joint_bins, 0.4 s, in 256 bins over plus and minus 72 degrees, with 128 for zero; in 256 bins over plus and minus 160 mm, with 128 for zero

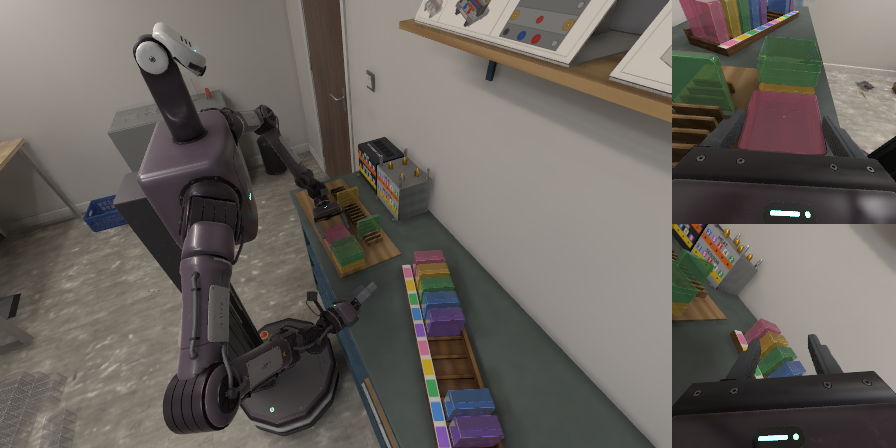R joints -29 68 -44 112 49 23 -6, 379 -234 194, 88 48 0, 30 -55 78, 60. L joints 57 58 -122 83 13 43 45, 382 167 53, 11 -91 -41, -99 -12 0, 98. Torso joints 898. Base. Camera 224 -732 943, 13 72 -68, 96 -27 -10

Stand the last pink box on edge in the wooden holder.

145 124 116 130 104 141 86 140 134 136 127 139 125 128 126 207 128 128 128 128
